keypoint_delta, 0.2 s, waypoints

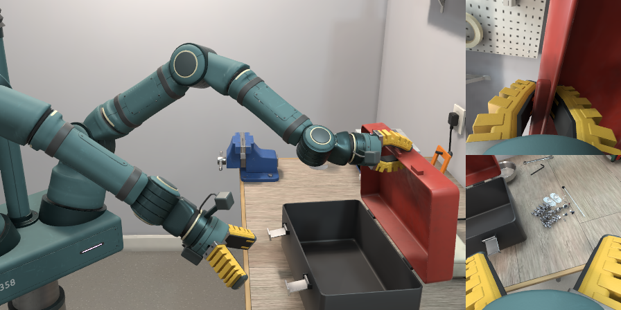R 23 533 832, 82 56 -13, -15 0 -99, 87. L 364 433 1106, 99 12 11, -12 99 -1, 11. Camera 764, 0 37 93, 100 1 0

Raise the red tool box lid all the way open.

R500500500 L518501502498504499499514499
